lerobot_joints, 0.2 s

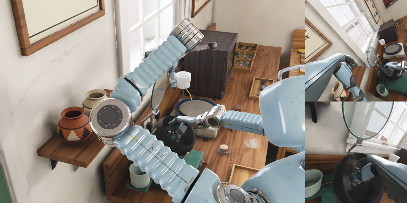R joints 64 34 -62 56 -118 31 -138, 729 -62 223, -4 36 -93, 99 11 0, 20, tips 15 73 128, 26 111 127, 6 107 127, -11 104 122, -28 107 106. L joints 101 57 -49 100 71 -99 60, 533 91 629, 0 0 -100, -100 0 0, 108, tips 16 -23 126, 25 -155 127, 6 -155 127, -11 -156 122, -28 -156 103. Torso joints 621. Camera -360 528 1091, 80 -36 -49, -41 -91 -1
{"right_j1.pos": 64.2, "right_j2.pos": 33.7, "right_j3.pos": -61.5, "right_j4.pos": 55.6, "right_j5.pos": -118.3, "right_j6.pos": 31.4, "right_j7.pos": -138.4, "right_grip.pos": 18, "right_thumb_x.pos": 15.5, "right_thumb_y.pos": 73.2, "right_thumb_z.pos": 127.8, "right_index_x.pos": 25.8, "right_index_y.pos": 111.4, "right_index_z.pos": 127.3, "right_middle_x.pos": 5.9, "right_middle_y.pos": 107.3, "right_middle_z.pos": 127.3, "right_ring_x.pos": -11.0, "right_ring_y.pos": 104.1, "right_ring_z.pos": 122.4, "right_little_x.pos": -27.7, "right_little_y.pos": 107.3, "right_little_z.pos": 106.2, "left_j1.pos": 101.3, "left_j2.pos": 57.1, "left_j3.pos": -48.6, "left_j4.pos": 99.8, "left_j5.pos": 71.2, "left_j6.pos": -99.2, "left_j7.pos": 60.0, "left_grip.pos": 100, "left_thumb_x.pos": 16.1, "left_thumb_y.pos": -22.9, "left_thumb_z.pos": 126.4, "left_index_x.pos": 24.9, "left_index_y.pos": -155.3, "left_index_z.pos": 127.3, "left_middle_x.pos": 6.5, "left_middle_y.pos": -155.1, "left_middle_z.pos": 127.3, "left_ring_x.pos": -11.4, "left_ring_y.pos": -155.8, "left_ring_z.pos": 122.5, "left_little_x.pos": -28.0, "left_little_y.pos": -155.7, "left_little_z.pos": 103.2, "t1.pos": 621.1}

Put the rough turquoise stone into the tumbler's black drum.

{"right_j1.pos": 64.5, "right_j2.pos": 27.4, "right_j3.pos": -62.4, "right_j4.pos": 44.6, "right_j5.pos": -114.6, "right_j6.pos": 26.6, "right_j7.pos": -145.1, "right_grip.pos": 4, "right_thumb_x.pos": 17.8, "right_thumb_y.pos": 91.0, "right_thumb_z.pos": 121.7, "right_index_x.pos": 23.3, "right_index_y.pos": 97.0, "right_index_z.pos": 124.2, "right_middle_x.pos": 6.3, "right_middle_y.pos": 98.3, "right_middle_z.pos": 124.3, "right_ring_x.pos": -11.0, "right_ring_y.pos": 104.4, "right_ring_z.pos": 122.3, "right_little_x.pos": -27.6, "right_little_y.pos": 107.5, "right_little_z.pos": 106.2, "left_j1.pos": 101.3, "left_j2.pos": 57.1, "left_j3.pos": -48.6, "left_j4.pos": 99.8, "left_j5.pos": 71.2, "left_j6.pos": -99.2, "left_j7.pos": 60.0, "left_grip.pos": 100, "left_thumb_x.pos": 16.1, "left_thumb_y.pos": -22.9, "left_thumb_z.pos": 126.4, "left_index_x.pos": 24.9, "left_index_y.pos": -155.3, "left_index_z.pos": 127.3, "left_middle_x.pos": 6.5, "left_middle_y.pos": -155.1, "left_middle_z.pos": 127.3, "left_ring_x.pos": -11.4, "left_ring_y.pos": -155.8, "left_ring_z.pos": 122.5, "left_little_x.pos": -28.0, "left_little_y.pos": -155.7, "left_little_z.pos": 103.2, "t1.pos": 621.2}
